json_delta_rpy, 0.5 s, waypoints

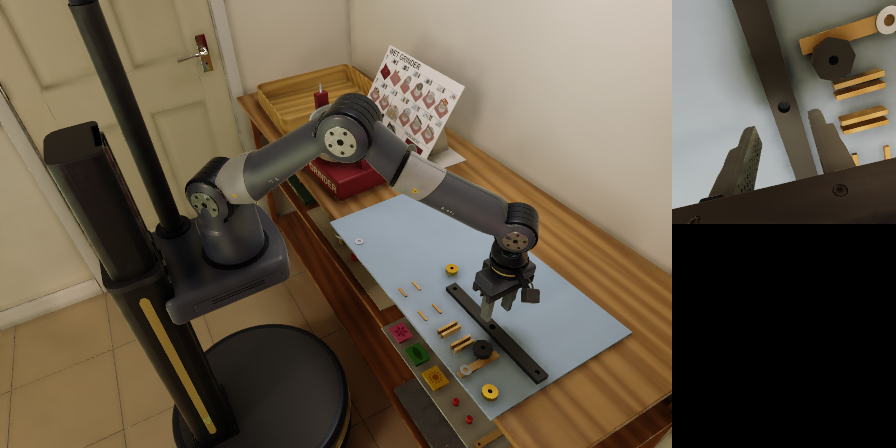R 475 -452 77, 0 0 -100, -100 0 0, 43. Base. Camera -44 -858 841, 31 70 -65, 89 -46 -7

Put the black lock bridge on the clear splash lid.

{"arm": {"position": {"x": 0.3, "y": -0.9, "z": -54.8}, "rotation": {"roll": -0.2, "pitch": -0.1, "yaw": -0.1}, "grip": 0.39}}
